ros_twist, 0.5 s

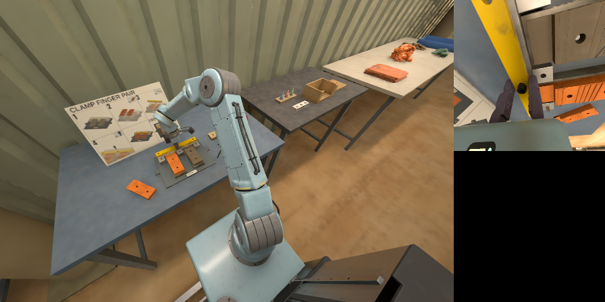R 597 66 50, -1 0 -100, -100 -1 1, 24. Base. Camera 6 142 636, 55 -36 -76, -55 -84 0

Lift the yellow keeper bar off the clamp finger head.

twist: {linear: {x: 0.001, y: 0.000, z: -0.008}, angular: {x: 0.00, y: 0.00, z: 0.00}}
gripper: {position: 0.061}
cmd_vel: {linear: {x: 0.000, y: 0.000}, angular: {z: 0.000}}
